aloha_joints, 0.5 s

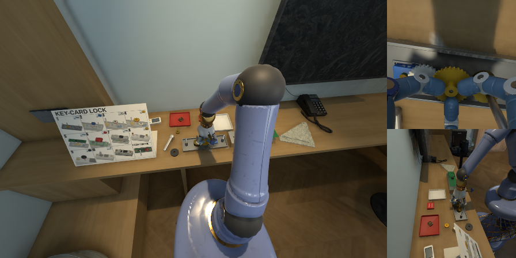R joints 9 26 14 120 -12 35 -55, 454 22 36, 2 -1 -100, 37 93 0, 16, tips 0 -17 132, 14 8 131, -13 7 132. Torso joints 433. Camera 15 142 701, 62 -8 -78, -12 -99 0
[0.150, 0.453, 0.247, 2.094, -0.205, 0.602, -0.954, 0.11, 0.000, -0.017, 0.132, 0.014, 0.008, 0.131, -0.013, 0.007, 0.132, 0.433]

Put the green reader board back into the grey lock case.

[0.169, 0.395, 0.267, 2.082, -0.177, 0.671, -0.979, 0.15, 0.000, -0.018, 0.133, 0.015, 0.009, 0.132, -0.015, 0.008, 0.133, 0.433]
